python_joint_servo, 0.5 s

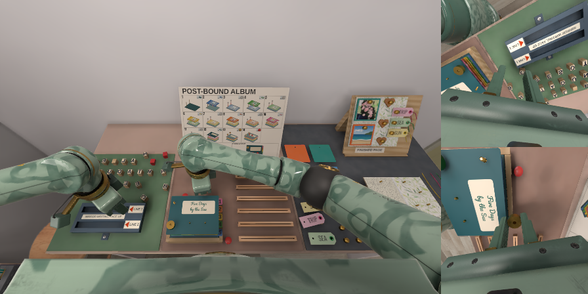R joints 48 1 -76 85 83 -117 14, 351 60 907, 0 0 -100, 98 21 0, 24. L joints 40 70 -69 133 87 -96 -127, 275 292 951, -2 0 -100, 62 79 -1, 34. Torso joints 445. Base. Head 0 54. Camera 107 1 1472, 58 0 -81, 0 -100 0
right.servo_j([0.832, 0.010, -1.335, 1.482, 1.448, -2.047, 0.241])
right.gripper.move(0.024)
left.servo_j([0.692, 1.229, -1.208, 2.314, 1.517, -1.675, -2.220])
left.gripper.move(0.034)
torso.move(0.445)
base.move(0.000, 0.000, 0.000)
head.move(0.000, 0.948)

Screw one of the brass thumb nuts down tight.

right.servo_j([0.850, -0.253, -1.413, 1.304, 1.441, -2.045, 0.070])
right.gripper.move(0.000)
left.servo_j([0.655, 1.330, -1.176, 2.212, 1.506, -1.522, -2.351])
head.move(0.002, 0.947)
